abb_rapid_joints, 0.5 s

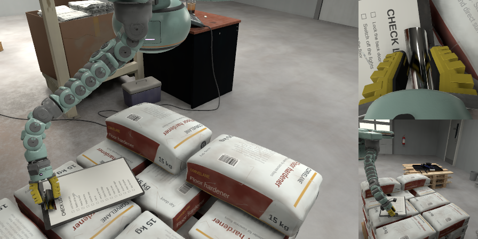R joints 66 19 -15 2 19 -21 94, 674 -197 692, 44 34 -83, 61 -79 0, 27. Torso joints 529. Camera 1286 340 1412, -84 -14 -52, -17 99 0
MoveAbsJ [65.7,19.4,-15.1,2.0,19.2,-21.2,94.3], vmax, fine, tool0;
g_MoveTo 27.1;
Set_torso [528.8];

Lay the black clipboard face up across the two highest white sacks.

MoveAbsJ [64.1,19.4,-14.2,2.0,20.4,-21.2,93.7], vmax, fine, tool0;
g_MoveTo 5.2;
Set_torso [546.6];
